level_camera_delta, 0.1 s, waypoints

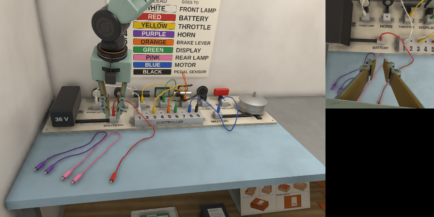R -157 440 751, -7 97 23, 100 6 8, 27. Base. Camera 1414, 3 49 87, 100 -6 0

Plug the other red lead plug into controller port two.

R504500480485502500500 B500500500
